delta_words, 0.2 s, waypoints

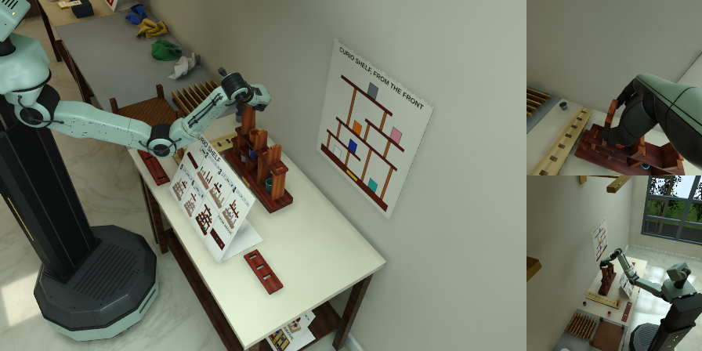R -17 994 1325, -22 90 37, 86 0 51, 32, tips 18 21 148, 19 90 150, 8 55 76, -13 52 67. Base. Camera 2111, 3 72 70, 100 -4 0

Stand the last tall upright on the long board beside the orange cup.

R right 1 down 5 near 1 close 15t502521496i503479496m500500500r500500500
